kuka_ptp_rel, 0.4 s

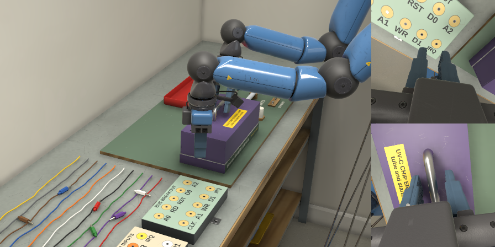R joints -5 11 96 16 -95 -52, 538 -113 143, 17 29 -94, 87 -49 0, 34. L joints -5 33 67 0 -100 0, 628 167 158, 0 0 -100, -8 -100 0, 20. Torso joints 819. Base. Camera 788 1435 873, -9 -89 -45, -100 8 2

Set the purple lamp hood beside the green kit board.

R: GRIP(0.5)
L: PTP_REL {A1 -0.01, A2 -0.03, A3 0.06, A4 0.00, A5 -0.03, A6 0.01}
